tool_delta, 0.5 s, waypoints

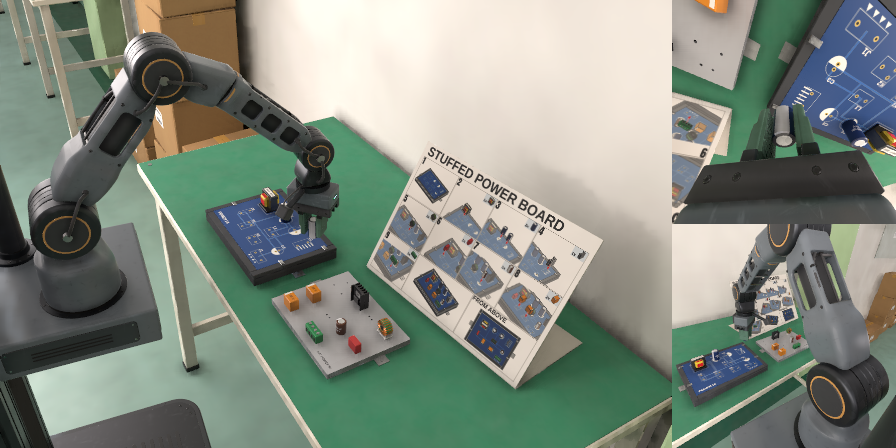R -36 807 1128, 1 100 0, -93 1 37, 24. Base. Camera 1703, 1 58 82, 100 -1 0

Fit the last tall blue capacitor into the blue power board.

R456559503500499415476 B500500500
